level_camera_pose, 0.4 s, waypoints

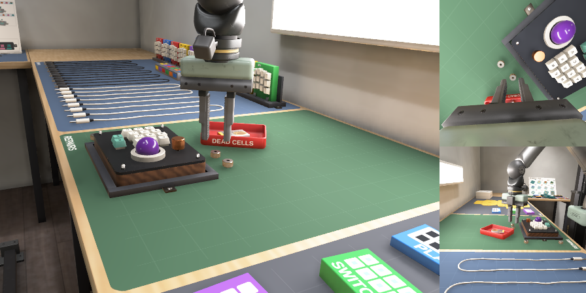R 1 191 605, 1 100 0, -99 1 13, 25. Base. Camera 235, 1 34 94, 100 -3 0
R500548401501600500401501513025 B500500500

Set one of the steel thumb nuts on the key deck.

R500553401500600500403500475025
